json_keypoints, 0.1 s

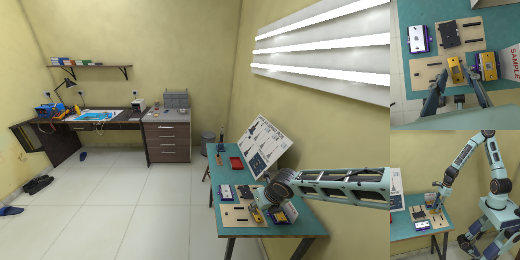R 417 -143 854, 34 -1 -94, 13 -99 6, 46. Base. Camera 12 135 1452, 89 0 -45, 0 -100 0
{"arm": {"points": [376.3, -141.6, 966.5, 413.1, -110.2, 851.8, 421.6, -175.8, 855.7]}, "base": [0.0, 0.0, 0.000]}

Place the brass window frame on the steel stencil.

{"arm": {"points": [382.3, -136.6, 958.8, 418.3, -110.3, 842.8, 426.5, -173.7, 848.8]}, "base": [0.0, -0.2, 0.000]}
